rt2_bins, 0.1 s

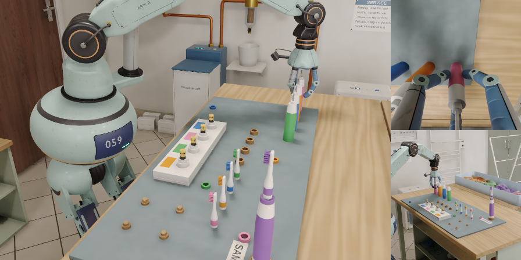R 423 486 78, 0 0 -100, 17 98 0, 27, tips 0 -20 147, 19 11 147, -19 11 147. Base. Camera 895 -604 486, -58 69 -43, 76 64 0

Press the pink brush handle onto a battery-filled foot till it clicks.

0 122 119 134 128 128 128 239 128 135 125 119 123 123 137 123 123 128 128 128
